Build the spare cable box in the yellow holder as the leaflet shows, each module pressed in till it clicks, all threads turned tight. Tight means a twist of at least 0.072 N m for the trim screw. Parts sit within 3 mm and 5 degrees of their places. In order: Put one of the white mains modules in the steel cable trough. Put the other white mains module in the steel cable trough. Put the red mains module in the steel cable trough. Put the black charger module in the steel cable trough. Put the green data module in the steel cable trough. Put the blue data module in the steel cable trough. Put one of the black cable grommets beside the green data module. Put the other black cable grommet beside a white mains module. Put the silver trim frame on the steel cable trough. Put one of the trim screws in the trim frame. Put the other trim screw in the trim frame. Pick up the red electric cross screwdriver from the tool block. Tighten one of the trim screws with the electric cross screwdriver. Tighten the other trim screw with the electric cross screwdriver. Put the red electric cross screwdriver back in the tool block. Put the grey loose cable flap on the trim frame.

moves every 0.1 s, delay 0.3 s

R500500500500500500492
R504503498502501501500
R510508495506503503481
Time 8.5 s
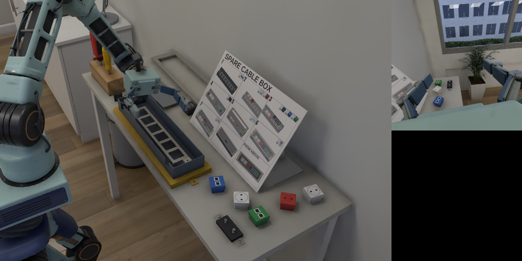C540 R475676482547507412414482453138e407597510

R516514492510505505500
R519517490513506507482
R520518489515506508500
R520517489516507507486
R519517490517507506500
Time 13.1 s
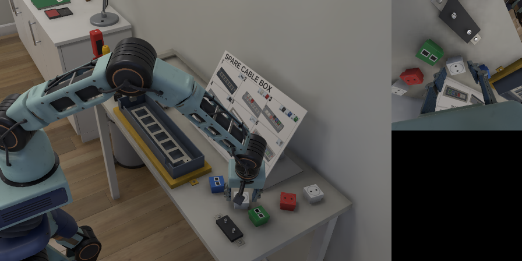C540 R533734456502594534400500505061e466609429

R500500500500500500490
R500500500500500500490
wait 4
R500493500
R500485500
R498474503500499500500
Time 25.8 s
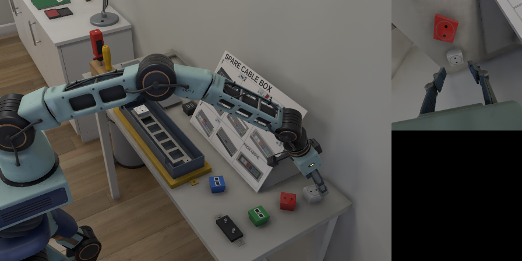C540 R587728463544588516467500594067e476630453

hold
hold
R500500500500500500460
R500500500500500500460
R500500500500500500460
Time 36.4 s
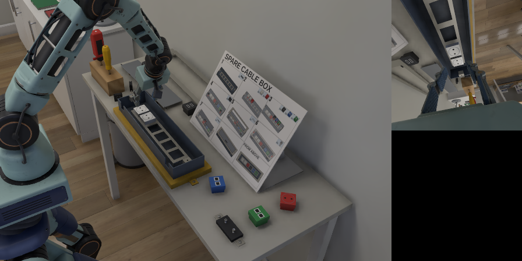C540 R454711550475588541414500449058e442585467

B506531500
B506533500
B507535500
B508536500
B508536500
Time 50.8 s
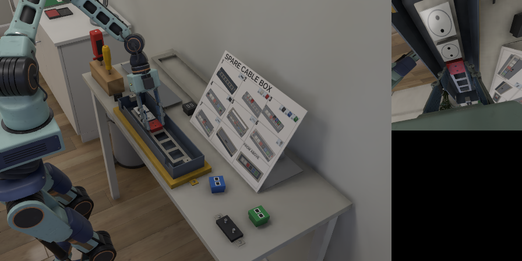C540 R461729539520592466586500552044e378612572

R501504500
R501497500
R501496500501500500500
R501495500
hold
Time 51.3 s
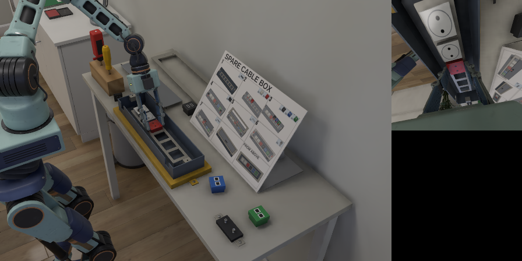C540 R461729539521592466586500552044e378612572

hold
hold
R500497501500500500514
R500499501
hold
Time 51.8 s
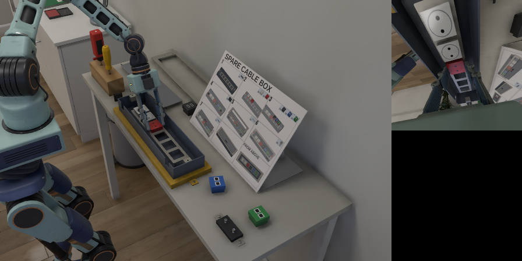C540 R461729538521592466586500552044e378612572

hold
hold
hold
hold
hold
R500490500
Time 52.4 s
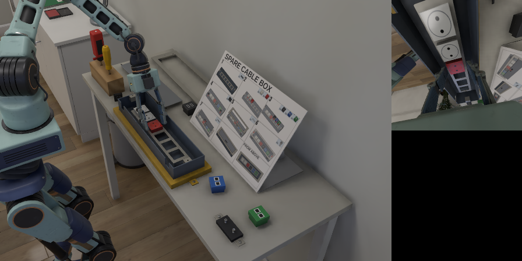C540 R461729539521592466586500552058e378612572

R500479500
R502472504501500500500
R505470510501500501503
R511475521e496500500
R517484531500500500505
R522493538500499500500
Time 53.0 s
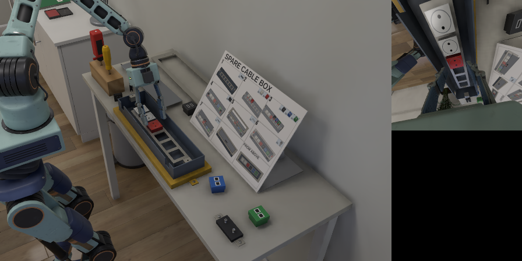C540 R461721539521592467585500552058e375607570

R525498539501499501503
R529500538
R534501536502500500500
R538503531502499500500
R538505525502499501500e534522503
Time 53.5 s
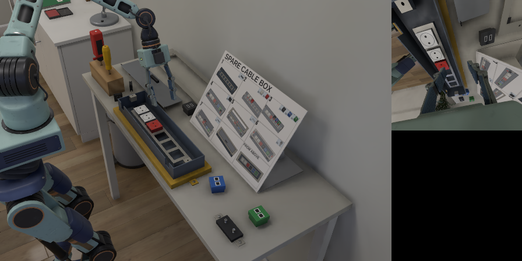C540 R471713556520593468585500553066e378611572

R530513518e529521502
R522521513502499500500e522519501
R512521507
R505517503
R501510501
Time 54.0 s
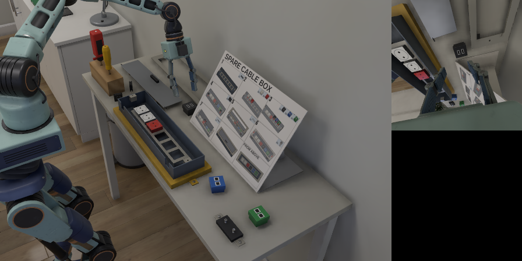C540 R489716571518593469585501553066e395623574

hold
hold
hold
hold
R500510501501500500500
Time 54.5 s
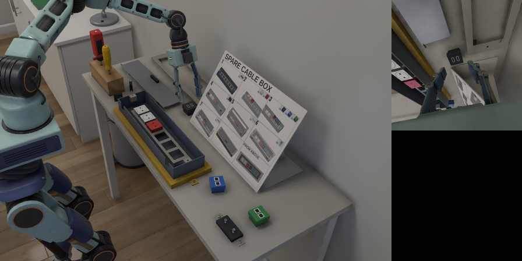C540 R492724573518594470584501554066e399628575

R499520502
R500523502
R500518501
R500510500
R500503500
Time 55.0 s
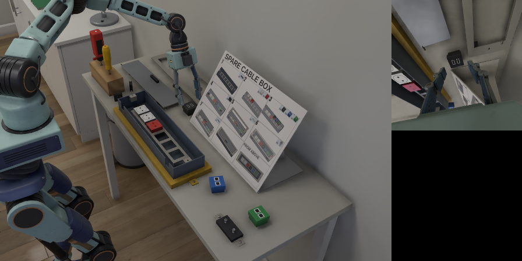C540 R492728574518594471584500554066e400629575

hold
R500500500500500500460
R500500500500500500460
R500500500500500500460
R500500500500500500460
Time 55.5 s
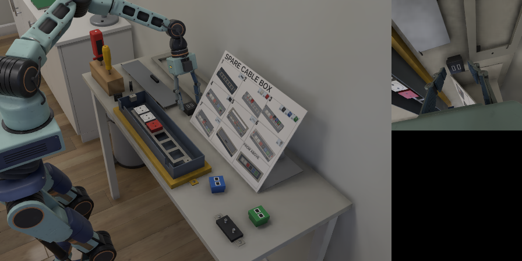C540 R492733574518594471584500554066e401632576

R500500500500500500460
R500500499500500500490
R500500499500500500490
R499500500500500500490
hold
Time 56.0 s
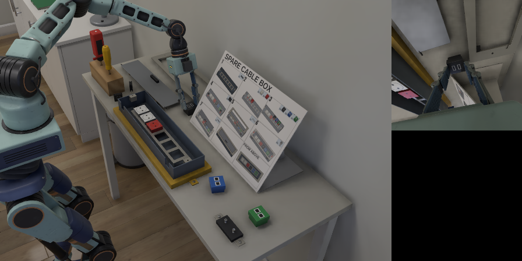C540 R492733574518594471584500554044e401632576

hold
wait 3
R500493500
R500485500
R500475499
R499468496
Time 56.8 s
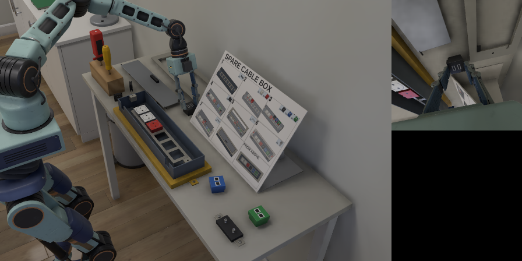C540 R492733574518594471584500554044e400632576

R495464490e489478496
R490465482e485476495
R485475472500501500500
R481486464
R478495459499501501500
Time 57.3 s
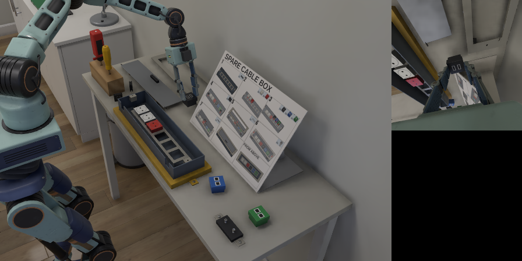C540 R491719572519594472584499554044e397623574

R477499456
R477500456
R476501456e488482492
R477503457499501500500e491485492
R478506458e495486491
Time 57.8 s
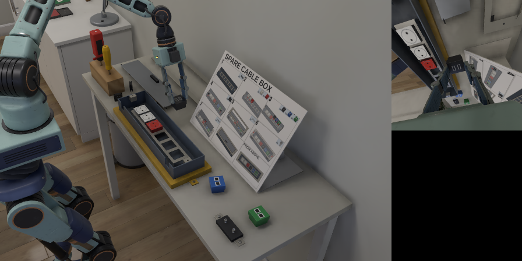C540 R481712553518594472585499553044e388609569

R483512466e502492493
R488518477500501501500e507499498
R494520489e509505502
R498518496
R500510499
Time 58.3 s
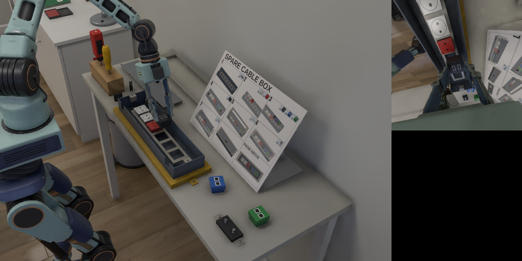C540 R469715530519594472585499552044e385600564

hold
hold
hold
hold
hold
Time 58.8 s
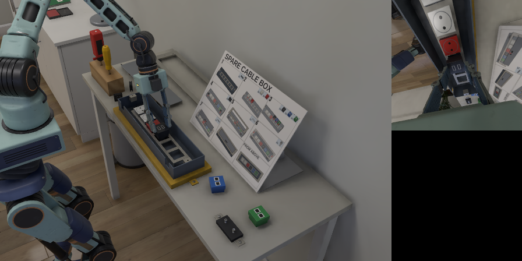C540 R468722527518594471586500551044e388603565

hold
R500501500
R501504500
R501507500
R500509499
R500510499
R500509500
R500506501
hold
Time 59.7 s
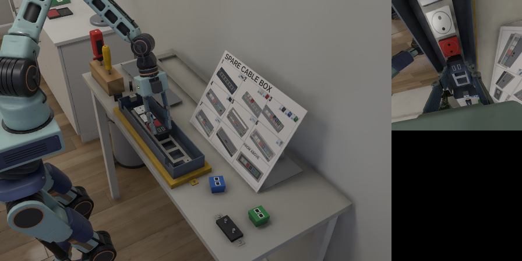C540 R468725527517594471586500551044e390604565

hold
R500499500
hold
hold
R500504500
R500508500
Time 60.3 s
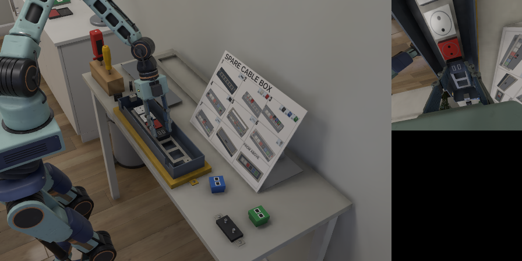C540 R468727527518594471586500551044e391605566

R500510500
R500512500
R500513500
R500511500
R500505500
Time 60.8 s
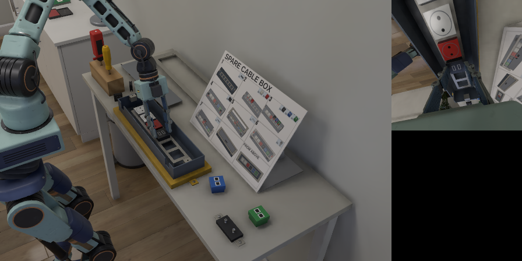C540 R468728527518594471586500551044e392605566

R500498500
R500496500
hold
hold
R500498500500500500514
R500499500
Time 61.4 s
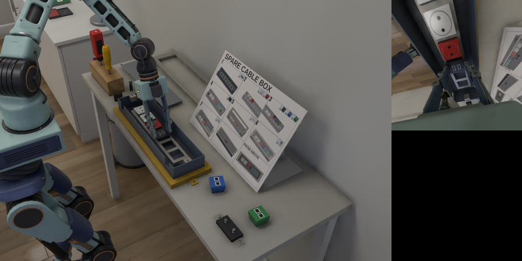C540 R468728527518594471586500551044e391605566

hold
R500501501
hold
hold
hold
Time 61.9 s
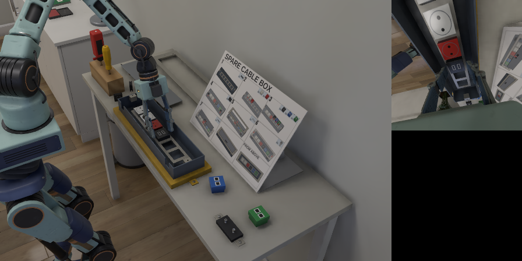C540 R468728527518594471586499551058e391605566

hold
R500490500
R501479499
R505477493
R513482484
R524487473
R531492464499501500503
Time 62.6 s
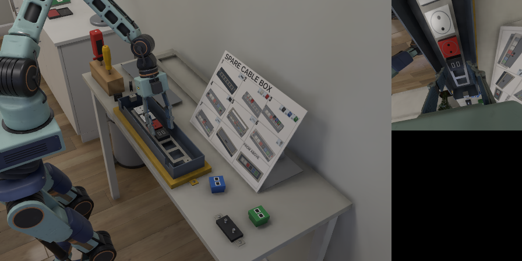C540 R468723527518594471586499551058e390603565

R535496459e538504488
R536499460499501499500
R536500460
R535501460499501499500
R536501459
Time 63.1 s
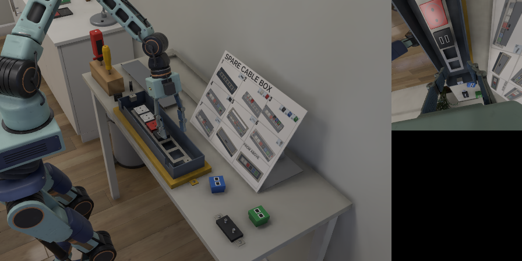C540 R482717512517594470586500551061e403601559

R535501460499501499504
R535501459
R536501459499501498505
R536501458e533517476
R535501460499501499500e531518475
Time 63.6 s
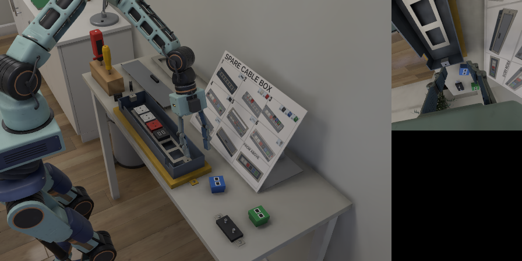C540 R501717489517593468587501549061e425605548

R536501460e530518471
R536501460500501498500e528519469
R536502459500501498500e527521467
R536503459499501499500
R534506461
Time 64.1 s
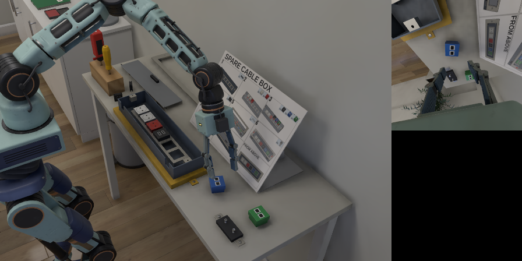C540 R521718467517593466588501547066e443615533

R531509464499500498500
R522511474
R514511486
R507507495500500499500
hold
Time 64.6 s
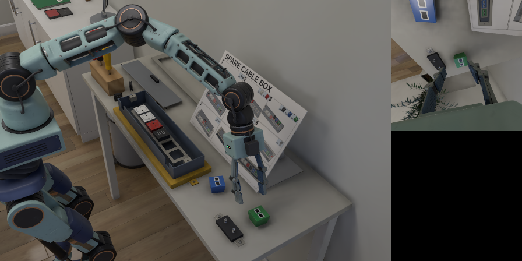C540 R539721446517592465589501546066e457628513

hold
hold
hold
R503511502
R505521503
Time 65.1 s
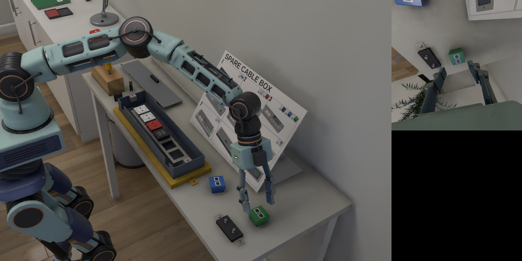C540 R543724442518592465589500545066e459633509

R504524502499499500500
R502519500
R500511500
R500504500
hold
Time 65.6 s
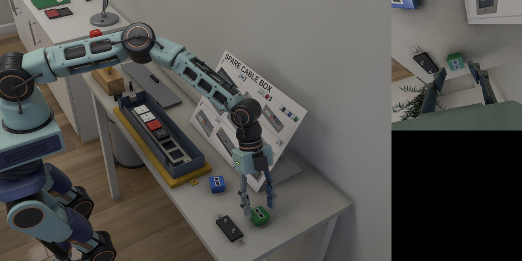C540 R544731443518592465589500546066e460637508

R500499501500500500460
R500500500500500500460
R500500500500500500460
R500500500501500500460
R500500500500500500460
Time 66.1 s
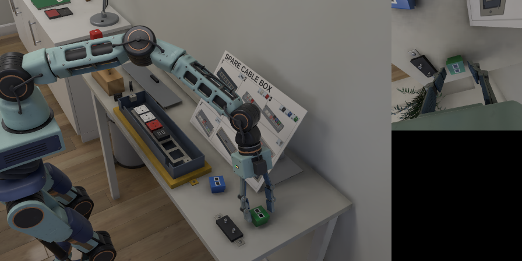C540 R544734443518592465589500546064e460639508

R500500500500500500490
R500500500500500500490
R500500500500500500490
hold
R500500500
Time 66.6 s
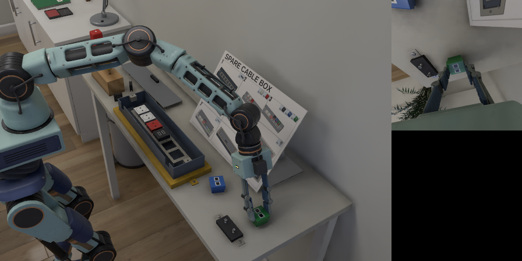C540 R544734443518592465589500546044e460639508

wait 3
R500493500
R500484500
R499474501
R496468503
R490461509e490474515
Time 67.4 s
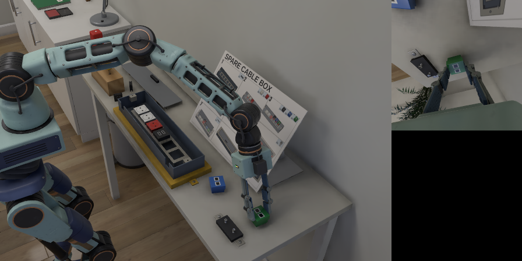C540 R544733443518592465589500546044e460638508

R484459516500499500500e485469523
R477464524
R470473530
R465484535500499501500
R464492536
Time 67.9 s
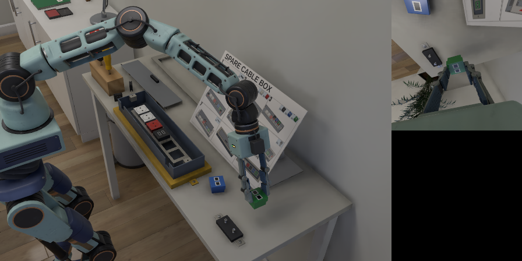C540 R541715446519592465588499547044e455625514

R463497537
R463500537500500502500e471485532
R463501537500499502500e469486531
R463501538500499501500e466486529
R463501536
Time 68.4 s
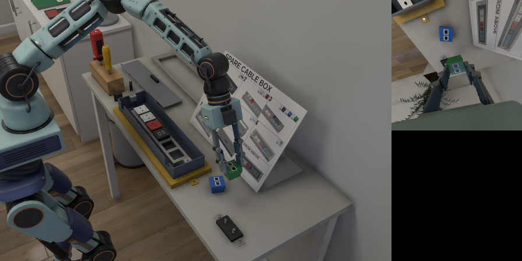C540 R522706465520592466588499548044e440609532

R463501537500499501500
R463502537
R463505536
R465511535500500501500
R467518533500499501500
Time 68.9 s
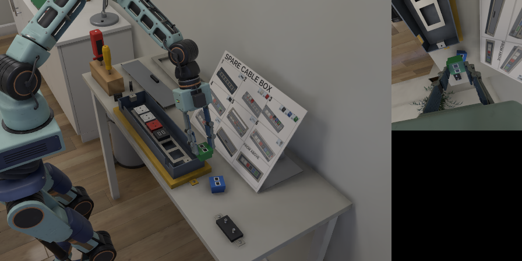C540 R502706484521592466587499550044e421600547

R475525525e483509517
R483530517
R491527509
R497520504
R500510501
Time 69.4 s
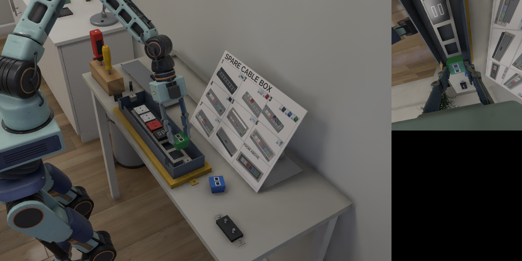C540 R484714502521592466586500551044e405600557

R500503500
hold
hold
hold
hold
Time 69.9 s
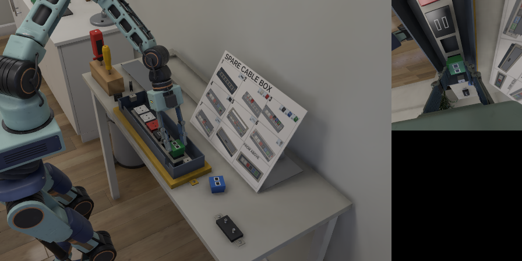C540 R482723504520592466586500551044e407604559

hold
R501501500499499499500
R501503499
R501507499
R500509500
R500510501
R500509501
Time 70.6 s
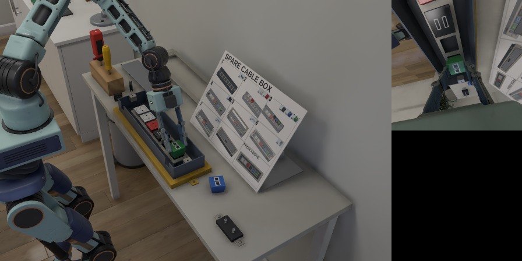C540 R482724504521591466585500552044e407604559

R501506500
hold
hold
hold
R500503500
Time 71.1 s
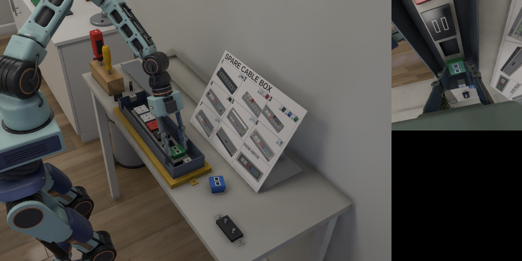C540 R482728504521591466586500552044e410606559

R500507500
R500509500
R500512501
R501512501
R501511501
R501504501
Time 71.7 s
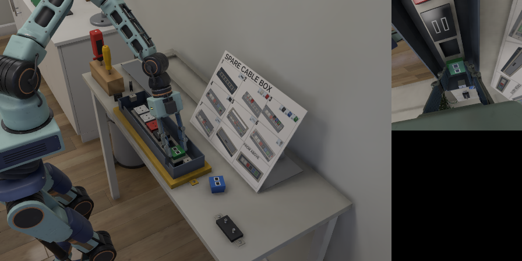C540 R482729504521591465586500552044e410607559

R501497501
R500496501
hold
R501495500
hold
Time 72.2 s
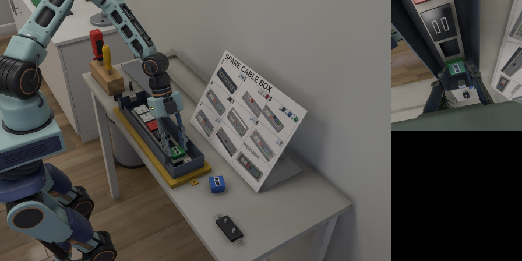C540 R482729504521591465586500552044e410607560

hold
R501498501500500500514
R501499501
hold
R499502499
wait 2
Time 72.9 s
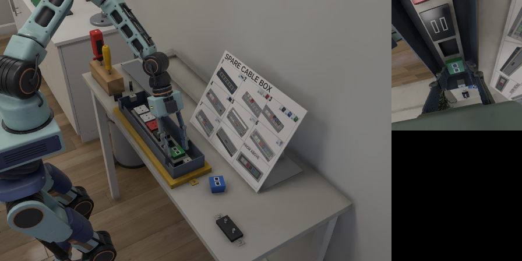C540 R483728504522591465586500552057e410607560

hold
hold
R500489500
R500478500
R503471497501503501500
R510470493501505501503
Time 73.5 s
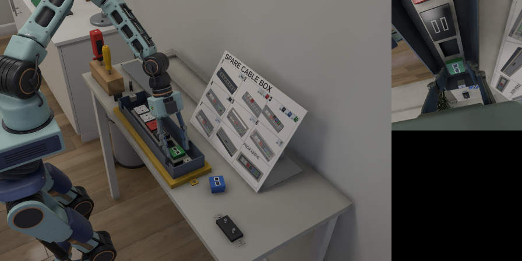C540 R482729504521591465586500552058e410607559

R521478485501507501500
R530489477501509501505
R537497469501511501500e540519490
R539500465501512500500e544522485
R539501462502512500500e545522478
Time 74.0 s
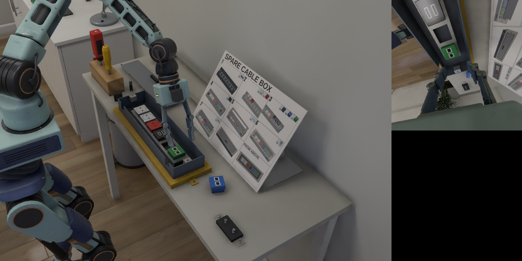C540 R489715499517592465590500545063e409603557

R538503461502512500500
R532510466502511500500
R525518473502509499500
R515522484501506499500
R507520493500503499500
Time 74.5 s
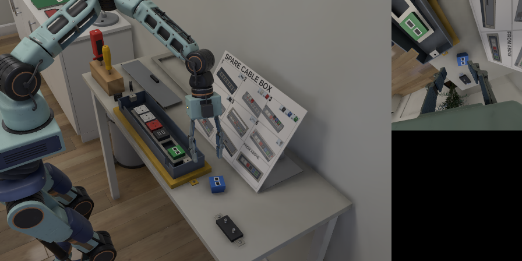C540 R509716480508593465597501523065e432615547

R502511499500501499500
R500503500
hold
hold
hold
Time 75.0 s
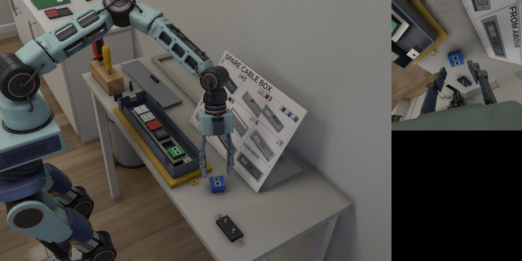C540 R515724474505594466599501515065e443624540

R501511500
R502521499500500499500
R502524499
R501518499
R500511500
hold
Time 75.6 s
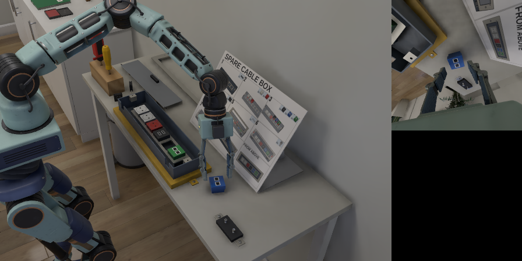C540 R515729474505594466599500515065e444626539

hold
R500499500500499500460
R500500500500500500460
R500500500500500500460
R500500500500500500460
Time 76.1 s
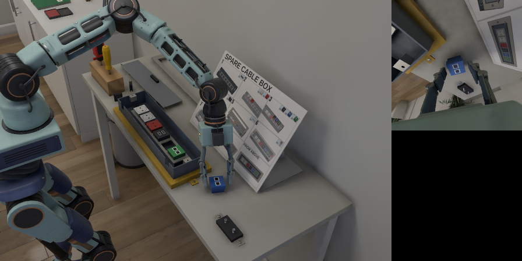C540 R516734474506594466599499515065e446629539

R500500500500500500490
R500500500500500500490
R500499500500500500490
hold
hold
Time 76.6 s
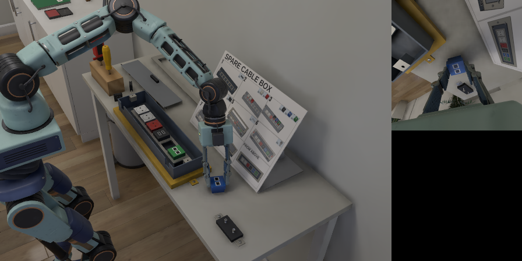C540 R516734474506594466599499515044e446629539

R500500500
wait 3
R500493500
R500484500
R499473501500498500500e493486503
R496466502500496500500e489479504
R491462505500495500500e484473505
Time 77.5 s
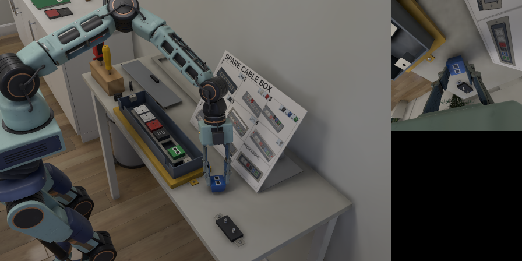C540 R516732474506594466599499515044e445628539

R485464510500494501500e479472508
R478477516500494501500e475475513
R471490523500494501500e471479518
R466498531499493501500
R463500538499491501500
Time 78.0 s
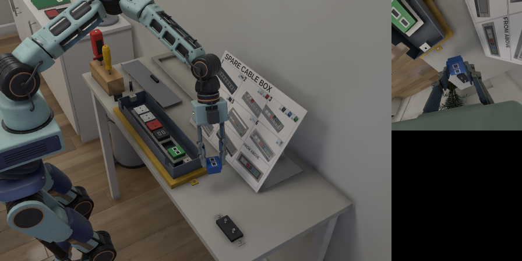C540 R511714477509594467597499524044e437615542

R463500541500491501500
R464501542500491501500
R464503543500491501500
R465506542500492501500e459492516
R471512536500493501500e468498513
